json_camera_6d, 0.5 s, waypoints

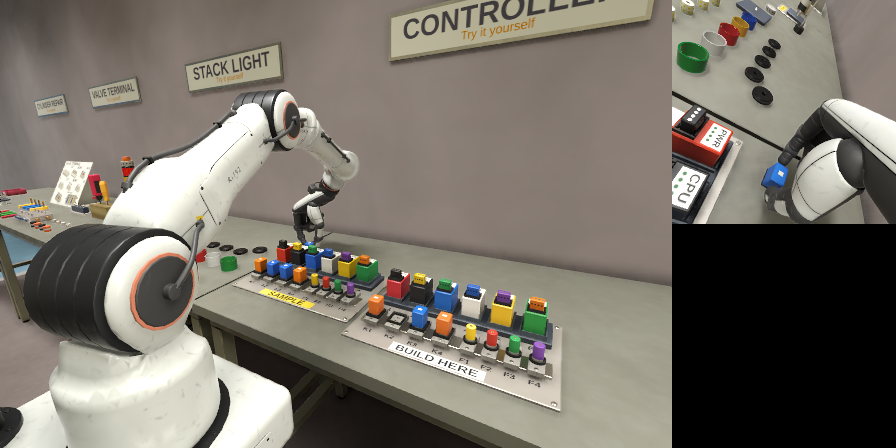R -88 60 1110, 4 96 27, -75 -15 64, 20, tips 21 37 177, 21 94 179, 9 62 105, -14 57 94, -30 55 85. Base. Camera 1150, -4 -96 -28
{"arm": {"position": [-0.088, 0.060, 1.110], "rotation": [-0.655, 0.230, -0.720, -0.754, -0.149, 0.639], "gripper": 0.020, "thumb": [0.021, 0.037, 0.177], "index": [0.021, 0.094, 0.179], "middle": [0.009, 0.062, 0.105], "ring": [-0.014, 0.057, 0.094], "little": [-0.030, 0.055, 0.085]}, "base": [0.000, 0.000, 0.000]}

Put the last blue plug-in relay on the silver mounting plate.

{"arm": {"position": [-0.088, 0.067, 1.113], "rotation": [-0.655, 0.230, -0.719, -0.754, -0.149, 0.639], "gripper": 0.000, "thumb": [0.021, 0.045, 0.176], "index": [0.023, 0.083, 0.177], "middle": [0.009, 0.062, 0.105], "ring": [-0.014, 0.058, 0.094], "little": [-0.030, 0.056, 0.085]}, "base": [0.000, 0.000, 0.000]}
